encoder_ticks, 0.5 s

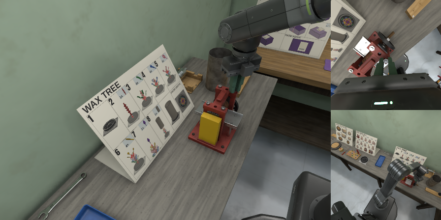R joints 23 29 93 0 58 -163, 443 -235 181, 0 0 -100, -64 -77 0, 12. Torso joints 454. Camera 327 355 626, 42 -59 -69, -84 -54 -5
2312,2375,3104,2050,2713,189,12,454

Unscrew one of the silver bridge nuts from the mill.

2313,2375,3102,2050,2715,193,27,454
